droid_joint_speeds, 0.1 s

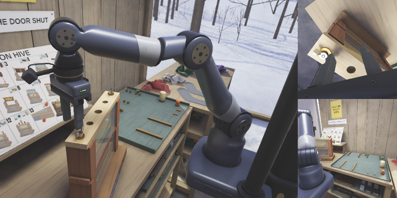R joints -48 47 33 0 101 -28, 449 434 329, -1 0 -100, 97 -24 -1, 47. Torso joints 556. Base. Camera 80 783 639, 36 -83 -43, -89 -44 9

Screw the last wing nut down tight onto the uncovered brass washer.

[-0.10, -0.19, 0.33, 0.00, -0.14, 0.10, 0.57, -0.001, 0.000, 0.000, 0.00]
